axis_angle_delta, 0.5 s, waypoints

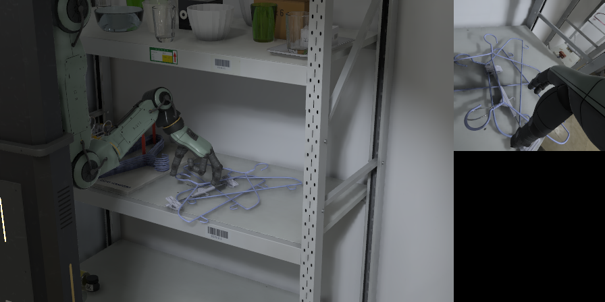R 481 -127 88, 7 15 -99, 28 -95 -13, 107, tips 19 -7 149, 31 119 150, 8 119 150, -13 48 79. Base. Camera -1274 -1101 901, 84 41 -35, 44 -90 -1

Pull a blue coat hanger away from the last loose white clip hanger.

position: -5.1 -4.8 -3.1; rotation: -0.01 0.31 -0.95 20.0; gripper: 10.7; thumb: 0.0 0.0 0.0; index: 0.0 0.0 0.0; middle: 0.0 0.0 0.0; ring: 0.0 0.0 0.0
base: 0.0 0.0 0.0
